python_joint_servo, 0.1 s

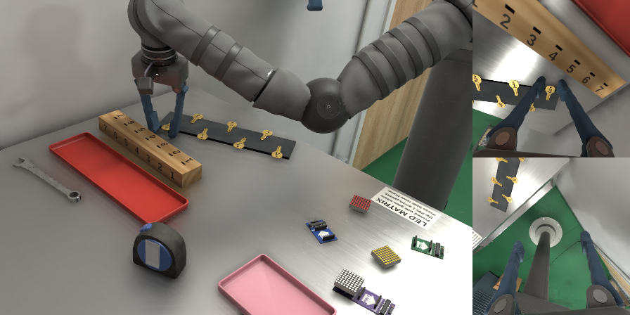R joints 116 1 -96 94 -95 100 -159, 400 115 250, 0 0 -100, 62 -79 0, 124. L joints 41 28 -5 75 150 155 25, 589 412 16, 0 -14 -99, 100 2 0, 27. Camera 215 1196 517, 22 -81 -55, -94 -32 9
right.servo_j([2.027, 0.020, -1.679, 1.640, -1.657, 1.746, -2.776])
right.gripper.move(0.124)
left.servo_j([0.723, 0.497, -0.087, 1.304, 2.611, 2.713, 0.435])
left.gripper.move(0.027)

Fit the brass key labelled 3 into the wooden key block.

left.servo_j([0.721, 0.494, -0.087, 1.305, 2.610, 2.711, 0.438])
left.gripper.move(0.013)
